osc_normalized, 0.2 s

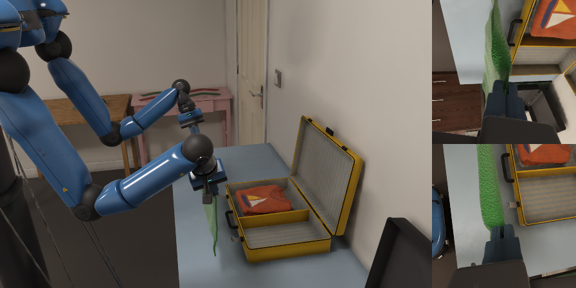R 541 -176 310, 21 51 -84, 97 -1 24, 3. L 540 190 309, 21 -51 -84, 97 0 24, 5. Base. Camera 430 -1032 831, 13 91 -40, 99 -16 -4

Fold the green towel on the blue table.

[0.000, 0.000, 0.000, 0.000, 0.000, 0.000, 0.98, 0.000, 0.000, 0.000, 0.000, 0.000, 0.000, 0.97, 0.000, 0.000, 0.000]
